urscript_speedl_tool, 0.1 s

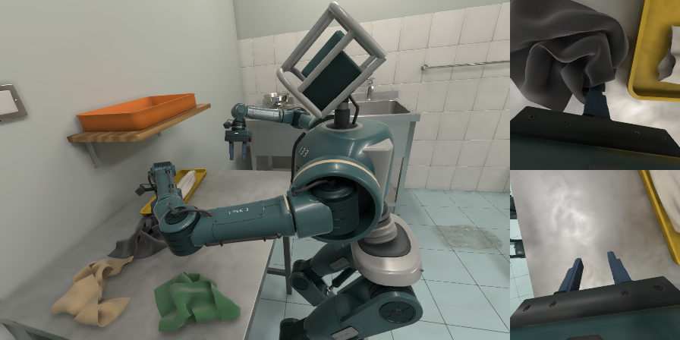R -120 393 989, -12 90 -41, -96 -1 28, 46. L -351 494 677, -16 99 5, 27 0 96, 0. Base. Camera 1330, -4 42 91, 99 10 0

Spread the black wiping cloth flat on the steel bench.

speedl(in_tool([0.000, 0.000, 0.000, 0.00, 0.00, 0.00]), a=5) # right
rq_move(149) # right
speedl(in_tool([-0.066, 0.001, -0.006, 0.01, -0.19, 0.00]), a=5) # left
rq_move(255) # left
set_base([0.000, 0.000, 0.00])
